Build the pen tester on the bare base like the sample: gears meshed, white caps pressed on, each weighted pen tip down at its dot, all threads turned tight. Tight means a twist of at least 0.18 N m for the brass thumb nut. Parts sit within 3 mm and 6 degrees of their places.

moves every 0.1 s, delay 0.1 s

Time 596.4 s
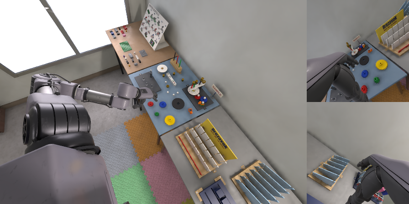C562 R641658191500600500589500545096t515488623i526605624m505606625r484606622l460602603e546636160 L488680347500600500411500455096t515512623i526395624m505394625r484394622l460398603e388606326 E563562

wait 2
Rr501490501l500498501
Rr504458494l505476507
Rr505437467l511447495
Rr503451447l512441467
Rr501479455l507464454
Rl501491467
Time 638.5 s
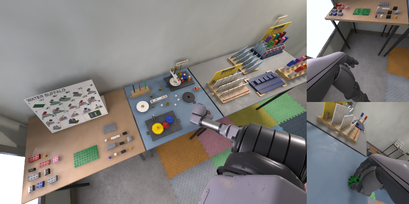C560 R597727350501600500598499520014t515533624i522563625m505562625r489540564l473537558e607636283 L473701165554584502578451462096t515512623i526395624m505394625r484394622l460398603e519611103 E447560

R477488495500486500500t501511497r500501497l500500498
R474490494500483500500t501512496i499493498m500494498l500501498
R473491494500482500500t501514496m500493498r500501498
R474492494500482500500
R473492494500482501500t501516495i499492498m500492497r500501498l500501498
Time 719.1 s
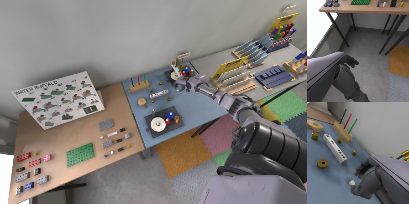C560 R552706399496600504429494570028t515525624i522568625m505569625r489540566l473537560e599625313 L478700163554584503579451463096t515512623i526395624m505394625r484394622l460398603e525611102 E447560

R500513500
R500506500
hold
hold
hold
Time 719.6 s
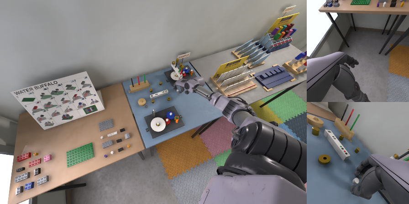C560 R552710399496600504429494570029t515525624i522568625m505569625r489540566l473537560e597627313 L478701163554584503579451463096t515512623i526395624m505394625r484394622l460398603e525611102 E447560

R500503499t500503500i500498500m500497500
R501504498i500500501m500498499
Rt500508499i500498500m500496499r500500498l500500498
Rt500514497i500494499m500494498r500500497l500500497
Rt500516496i499492498m500493498r500500497
Rt501513496m500494498r500500497l500500498
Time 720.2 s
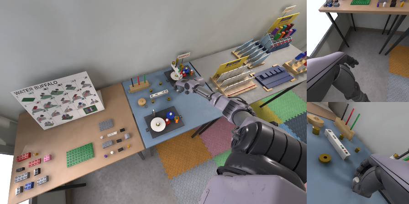C560 R552710399496600504429495570011t516536622i522563624m505561623r489540563l473537557e597627312 L478701163554584503579451463096t515512623i526395624m505394625r484394622l460398603e525611102 E447560

Ri500495499m500496499r500500497l500500498
R499500498m500496499r500500497l500500498
R498494489i500495499m500496499r500500497l500500498
R497488478t501507498i500495498m500495499r500501497l500501498
R496484465i500494498r500501497l500501498
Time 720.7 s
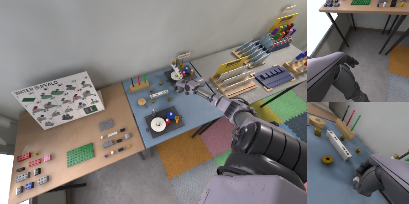C560 R551708395496600504429494570009t516537622i522562624m505560624r488541559l473538554e602626310 L478700163554584503579451463096t515512623i526395624m505394625r484394622l460398603e525611102 E447560

R494484456t500508498l500501498
R492485450t501509498r500501499
R492486449r500501499l500501499
R492487450499499501500t501510497m500495498r500501499l500501499
R492488450
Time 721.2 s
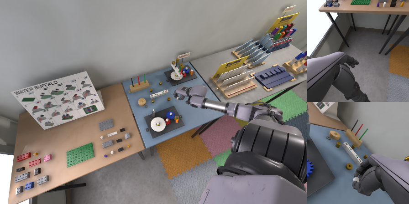C560 R548700370496600505429494570008t516537623i522561624m505559624r488542556l472539552e620617301 L478700163554584503579451463096t515512623i526395624m505394625r484394622l460398603e525611102 E447560

R492489450
R493490448
R493492448
R493493451
R494496457
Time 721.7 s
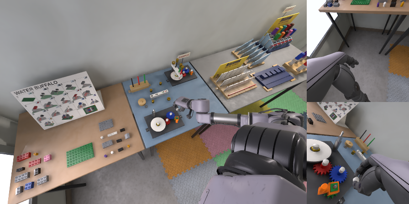C560 R545695345496600505429494570008t516537623i522561624m505559624r488542556l472539551e628614290 L478700163554584503579451463096t515512623i526395624m505394625r484394622l460398603e525611102 E447560

R495499465
R497501480
R498500493
hold
hold
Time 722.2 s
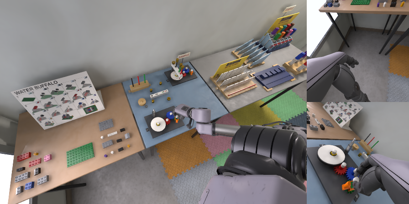C560 R543695335496600504429494570008t516537623i522561624m505559624r488542556l472539551e629617281 L478700163554584503579451463096t515512623i526395624m505394625r484394622l460398603e525611102 E447560

R503503501500500497500
R505506501500501494500
R503507501500501495500
R501507500500500497500
R500507500
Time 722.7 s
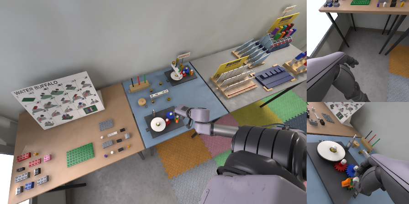C560 R545698335502600504429498570008t516537623i522561624m505559624r488542556l472539551e628620279 L478700163554584503579451463096t515512623i526395624m505394625r484394622l460398603e525611102 E447560

R500507500
hold
hold
hold
Rt501508497i500496499m500496498l500501500
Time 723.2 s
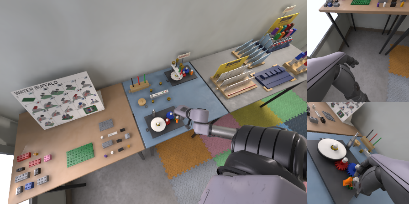C560 R545699336502600504429499570008t516537623i522561624m505559624r488542556l472539551e626622277 L478700163554584503579451463096t515512623i526395624m505394625r484394622l460398603e525611102 E447560

Rt500503500i500498500m500499500
Rt500499500i500501500m500501500l500499500
Rl500499500
Rt500499500
Rt500499500i500501500m500501500
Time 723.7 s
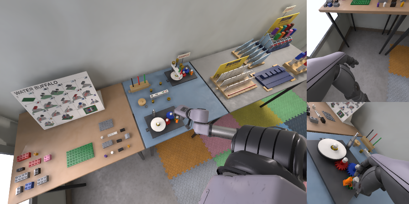C560 R545699335502600504429499570011t516536623i522563625m505561624r488542556l472539551e626622277 L478700163554584503579451463096t515512623i526395624m505394625r484394622l460398603e525611102 E447560

Rt500499500
R500499500500500501500
R500498500500500504500
R500496500500500506500
R501493499500500505500t500498500m500501500r500499502l500500502
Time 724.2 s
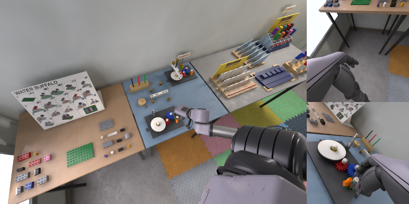C560 R545699335498600504429496570013t515535623i522564625m505562624r488542556l472539551e628620278 L478700163554584503579451463096t515512623i526395624m505394625r484394622l460398603e525611102 E447560

R500490500t500497501i500501501m500500501r500498510l501498508
R500493500t500501501i500497501m500497501
R499496500t500501501r500499507
Rt500503501i499494500m500495500
Rt500504500i499494500m500495500
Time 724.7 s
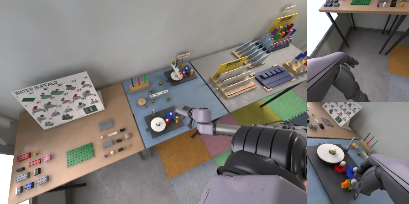C560 R545696335496600504429494570010t515535624i522561626m505559625r489540566l473537559e630616281 L478700163554584503579451463096t515512623i526395624m505394625r484394622l460398603e525611102 E447560

R500501500t500505500i499494500m500495500
R500503500t500505500i499493500m500495500
R500507500t500504500i499494500m500495500
R500510500t500502500i500497499m500499500
R502514499t501515494i499490496m500493497r500500498l500501499
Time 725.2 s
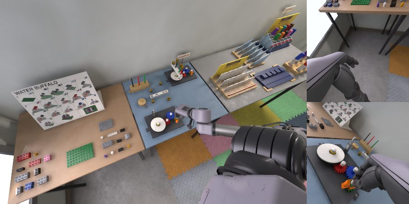C560 R544697336495600505429493570000t515540625i521552626m505549623r489540566l473537559e629618279 L478701164554584503579451463096t515512623i526395624m505394625r484394622l460398603e525611102 E447560

R502517498t503530486i499484492m500489494r500500497l500500498
R503516498499500499500t506539478i498481490m500486493r500500497l500500497
Ri499482490r500500497
R503508499t506537479r500500497l500500498
R503500499r500500497l500500498
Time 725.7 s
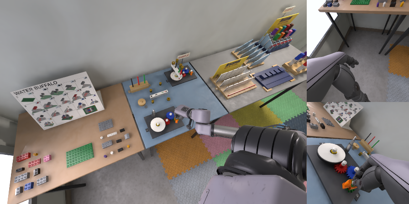C560 R544698335496600504428494569000t515543623i521552626m505544621r489540562l473537556e628619279 L478701163554584503579451463096t515512623i526395624m505394625r484394622l460398603e525611102 E447560

R503491500r500500497l500500498
R502484501i498477489m500489493r500501497l500501498
R501486501t504526486i499482491m500492495l500501498
Rt504526487i499482492
Rr500501499l500501499
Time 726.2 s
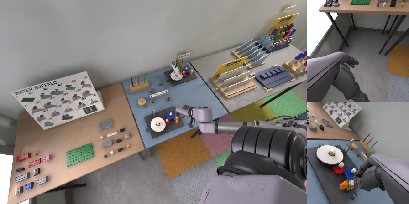C560 R544693335496600504429494570000t515547623i521553626m505544622r488541558l473538553e631612285 L478700163554584503579451463096t515512623i526395624m505394625r484394622l460398603e525611102 E447560

Rt504526486r500502499l500501499
Rt503521490i499483493m500494497r500501500
Rt503522489l500501500
Rt503521490
Rt502514493i499488495m500497498r500501498l500501498
Rt501508496i499492497m500500501
Rt500503497i500494498m500502501r500501498l500501498
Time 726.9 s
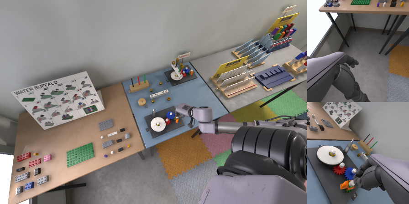C560 R545693335496600504429494570000t515546623i521553626m505545622r488543556l472540551e631612285 L478700163554584503579451463096t515512623i526395624m505394625r484394622l460398603e525611102 E447560

Rt499499499i500497499m500504502r500501498l500501498
R498499504500501500500t499498499i500498499m500505502r500500499l500501500
R490496514500503500500t499492501i500505501m500512504r500499503l500499503
R481495527500505500500t499482501i501510500m500520503r500499506l501498506
R473496535500507500500t499478501i502519500m500521502r500498507l501498507
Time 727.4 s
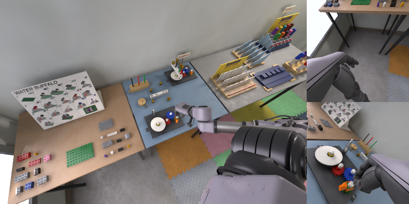C560 R542692339496600504430494572000t515539623i521556627m505553625r488543556l472540551e628616287 L478700163554584503579451463096t515512623i526395624m505394625r484394622l460398603e525611102 E447560

R471499538500508500500i502517500m500516500r500499505
R470502538500509500500i501510500r500499505l500499504
R471503539500509499500t500498500r500499504l500499503
R471504539500509499500i500500499m500500499r500499503
R471505539501509499500i500499499
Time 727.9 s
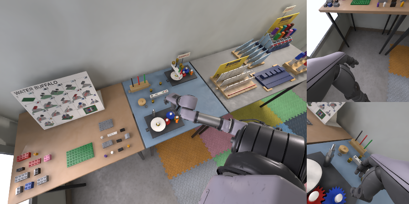C560 R527692358497600504442495581038t514520624i523573626m505573626r489541565l473538559e606636289 L478700163554584503579451463096t515512623i526395624m505394625r484394622l460398603e525611102 E447560

R471506539501509500500t500501501
R471507539500509500500
R471507540500509499500
R472508538501509499500
R475508534501508500500
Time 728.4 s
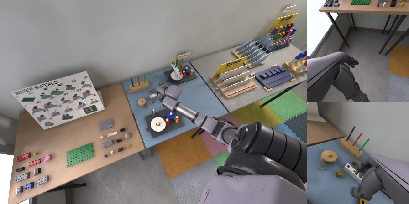C560 R512696378498600503455497589036t514521624i523572625m505572625r489540566l473538559e577645295 L478700163554584503579451463096t515512623i526395624m505394625r484394622l460398603e525611102 E447560

R481508527501506500500
R490504516
R497501505
R501501500
hold
